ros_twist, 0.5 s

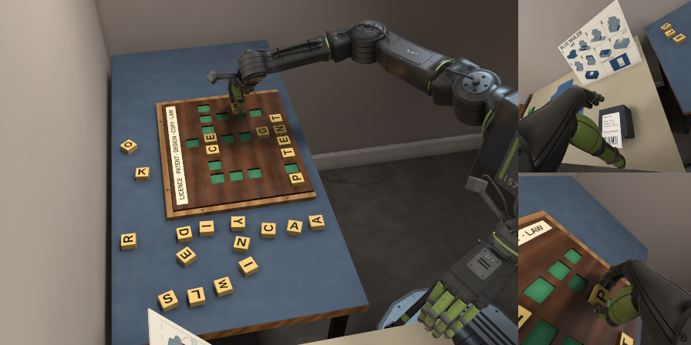R 331 -757 64, 1 0 -100, -28 -96 0, 29, tips 15 25 124, 23 70 125, 6 69 125, -10 43 56, -22 42 50. L 402 79 222, 1 0 -100, -100 0 -1, 96, tips 15 12 123, 21 -106 124, 4 -106 125, -13 -107 122, -28 -104 102. Base. Camera 934 306 1016, -38 -59 -71, -85 53 0

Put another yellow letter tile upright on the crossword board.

right_twist: {linear: {x: -0.016, y: -0.014, z: -0.029}, angular: {x: 0.01, y: 0.02, z: -0.11}}
right_gripper: {position: 0.015}
right_thumb: {thumb_x: 0.000, thumb_y: 0.000, thumb_z: 0.000}
right_index: {index_x: 0.000, index_y: 0.000, index_z: 0.000}
right_middle: {middle_x: 0.000, middle_y: 0.000, middle_z: 0.000}
right_ring: {ring_x: 0.000, ring_y: 0.000, ring_z: 0.000}
right_little: {little_x: 0.000, little_y: 0.000, little_z: 0.000}
left_twist: {linear: {x: 0.000, y: 0.000, z: 0.000}, angular: {x: 0.00, y: 0.00, z: 0.00}}
left_gripper: {position: 0.096}
left_thumb: {thumb_x: 0.000, thumb_y: 0.000, thumb_z: 0.000}
left_index: {index_x: 0.000, index_y: 0.000, index_z: 0.000}
left_middle: {middle_x: 0.000, middle_y: 0.000, middle_z: 0.000}
left_ring: {ring_x: 0.000, ring_y: 0.000, ring_z: 0.000}
left_little: {little_x: 0.000, little_y: 0.000, little_z: 0.000}
cmd_vel: {linear: {x: 0.000, y: 0.000}, angular: {z: 0.000}}
